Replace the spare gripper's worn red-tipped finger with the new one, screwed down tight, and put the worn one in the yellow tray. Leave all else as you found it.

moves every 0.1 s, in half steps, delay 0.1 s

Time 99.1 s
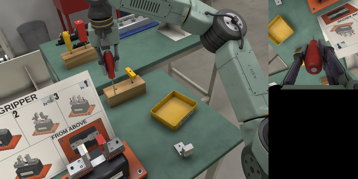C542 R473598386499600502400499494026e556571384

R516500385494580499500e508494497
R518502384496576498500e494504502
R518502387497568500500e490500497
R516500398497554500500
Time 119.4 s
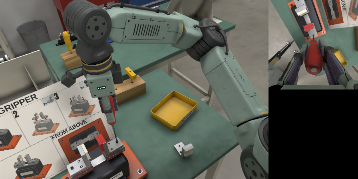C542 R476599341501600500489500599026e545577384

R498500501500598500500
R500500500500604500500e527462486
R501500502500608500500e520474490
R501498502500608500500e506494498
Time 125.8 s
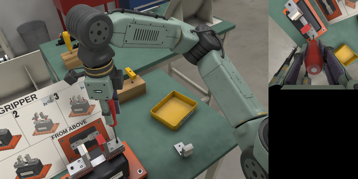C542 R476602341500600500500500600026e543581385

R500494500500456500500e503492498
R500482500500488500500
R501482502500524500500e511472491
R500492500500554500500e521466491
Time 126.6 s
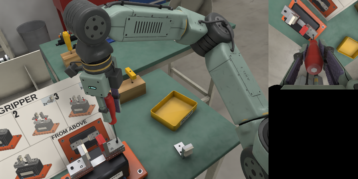C542 R476599341501600500539500592026e548572383

R500500500500608500500e510490497
R501500502501610502500e507496499
R501500502500608500500e506498501
R501500502500606500500e500504503
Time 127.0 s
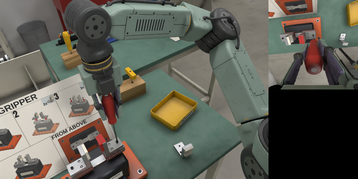C542 R476599341500600500594500535026e551569381

R500500500500606500500e495508504
R500500500500610500500e502498499
R501500502500608500500e503496498
R501498502500606500500e501500502
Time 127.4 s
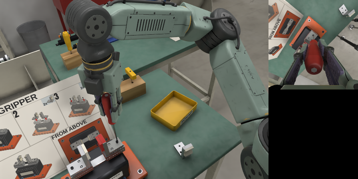C542 R476599341500600499590500457026e551569382

R500500500500606500500e500500500
R500500500500610500500e502498499
R502500499500610500500e498504501
R502498499500610500500e497506502
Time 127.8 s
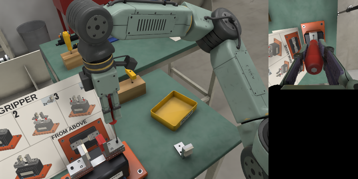C542 R476599341499600500532500405026e551569381

R500500500500608500500e503496498
R500500500500606500500e503494498
R502500499500608500500e500500500
R500500497500608500500e498500501
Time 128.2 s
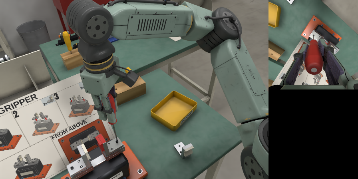C542 R476599341499600500454500411026e551569381

R499500498500610500500e499498498
R500498500500608500500e499498498
R500500500500610500500e498502501
R500500500500610500500e495506504
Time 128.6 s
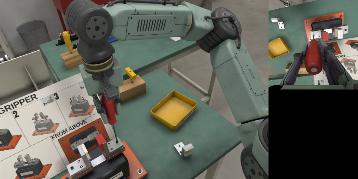C542 R476599341500600501404500472026e551569381

R499500498500608500500
R499500498500606500500e511484491
R500498500501590502500e506492495
R500500500500572500500
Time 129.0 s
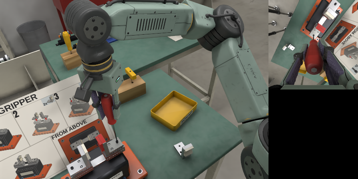C542 R476599341500600501412500547026e552567380

R500500500500542500500
R500498500
hold
hold
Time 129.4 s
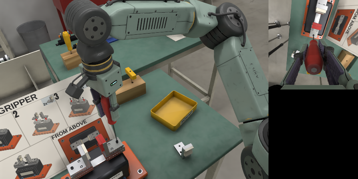C542 R476599341500600501427500568026e553565379

R500506500
R500510500
R500514500
R500514500500496500500
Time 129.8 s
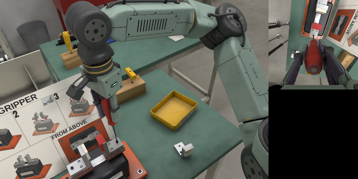C542 R476601341500600501427500568026e553565379

R500510500500474500500
R500506500500446500500
R498506501500418500500
R501506502500398500500e470550521
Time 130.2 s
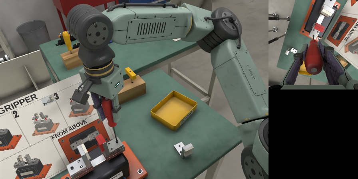C542 R476602341500600501411500546026e551569381

R501506502500392500500
R500506500500390500500e481534512
R498506501499390498500e494514505
R498506501499392498500e501504502
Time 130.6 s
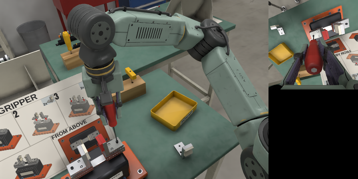C542 R476601341499600501405500470026e546578385

R498506501500388500500e501504502
R500506500500390500500e501502502
R500506500500390500500e501502502
R498506501499388498500e501502502
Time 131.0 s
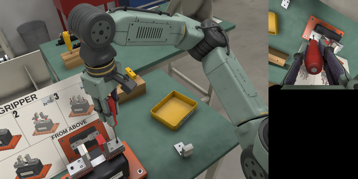C542 R476601341499600500456500410026e546578385

R498506501499390498500e498504501
R500506500499390498500e498502501
R500506500502392499500e498502501
R500506500502390499500e493508501
